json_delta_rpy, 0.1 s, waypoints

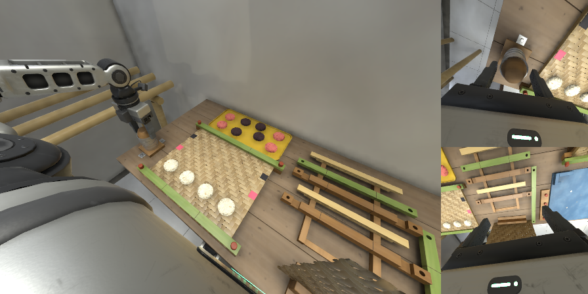R 383 -264 1097, 0 0 -100, 0 -100 0, 110. L 304 491 851, -1 0 -100, 10 -100 0, 70. Base. Head 31 49. Camera 107 41 1222, 57 34 -75, 52 -85 0

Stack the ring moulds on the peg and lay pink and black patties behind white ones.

{"right": {"position": {"x": -0.2, "y": -0.2, "z": 0.0}}, "left": {"position": {"x": 20.3, "y": -13.4, "z": 40.4}, "rotation": {"roll": 0.2, "pitch": -0.4, "yaw": 0.4}, "grip": 0.50}, "base": {"forward": 0.2, "left": -0.1, "turn_left": 0.0}, "head": {"pan": -0.1, "tilt": -0.1}}
